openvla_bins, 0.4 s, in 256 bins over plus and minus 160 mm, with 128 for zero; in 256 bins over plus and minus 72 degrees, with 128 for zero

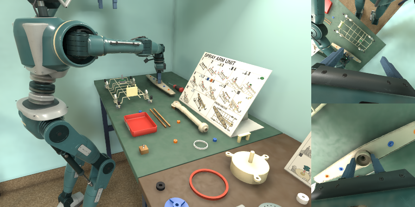R 22 -157 1347, 0 91 42, -11 -42 90, 44. L -254 -516 1053, -2 90 43, -76 -29 59, 110. Base. Camera 466, 0 -91 -42

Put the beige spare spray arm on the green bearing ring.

123 102 114 128 137 132 79 128 128 128 128 128 128 255 128 128 128
